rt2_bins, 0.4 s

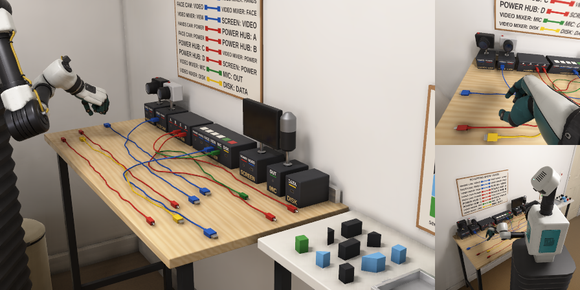R 336 -361 105, 47 13 -87, 28 -96 1, 16, tips 15 25 124, 15 69 125, 6 43 74, -10 40 66, -22 39 60. Base. Camera -1548 -973 600, 95 10 -31, 9 -100 -3

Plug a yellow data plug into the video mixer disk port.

0 108 152 100 128 126 184 212 128 128 128 128 128 128 128 128 128 128 128 128 128 128 128 128 128 128
